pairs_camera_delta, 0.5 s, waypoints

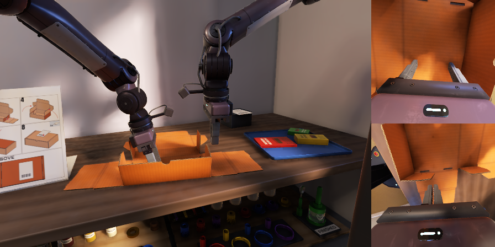R 85 47 594, 2 93 37, -11 -36 92, 3. L -90 126 623, 29 92 27, 11 25 -96, 80. Base. Camera 293, -5 -97 -26

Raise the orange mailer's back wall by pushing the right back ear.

R: position x=-31 y=-50 z=+89 rotation rx=-12.8 ry=+0.2 rz=+1.0 grip=+83 | L: position x=+0 y=+11 z=+4 rotation rx=+0.2 ry=+0.0 rz=-0.1 | base forward=+0 left=+0 turn_left=+0.0
